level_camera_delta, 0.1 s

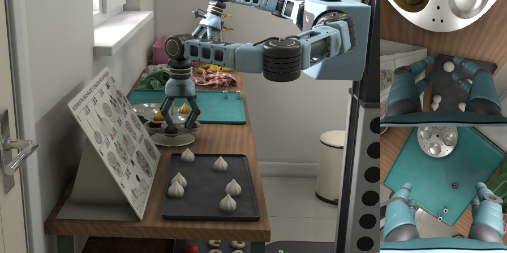R 52 343 2095, -29 94 -18, -53 0 85, 112, tips 18 -66 131, 19 66 131, -19 66 132, -19 -66 131. L -25 460 1500, -1 100 1, 99 1 14, 33, tips 19 25 131, 19 -24 131, -19 -25 131, -19 25 131. Base. Camera 564, 0 30 95, 100 -1 0

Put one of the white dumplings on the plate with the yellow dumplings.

R500500500500500500499i500500500m500499500r500500500 L522535460500493499499t500500500i500500500m500500500r500500500 B500500500
